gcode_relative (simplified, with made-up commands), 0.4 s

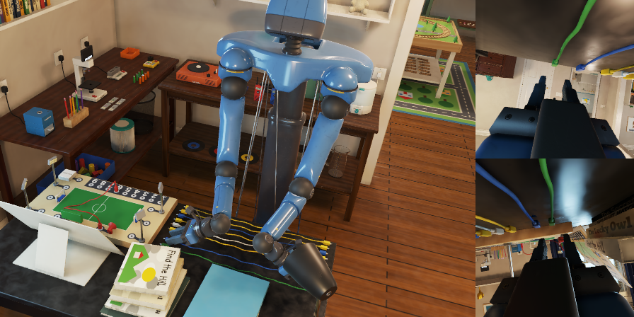R 591 -281 58, 8 -85 -53, 100 9 0, 35. L 613 270 59, 0 85 -53, -100 -1 0, 35. Base. Camera 1805 249 1306, -81 -20 -55, -28 96 8

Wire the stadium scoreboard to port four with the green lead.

T1 G91 G1 X0.5 Y-2.9 Z-3.8 A0.0 B0.0 C-1.2 S31.1
T2 G91 G1 X0.7 Y3.3 Z-4.0 A0.0 B0.0 C-0.8 S31.0
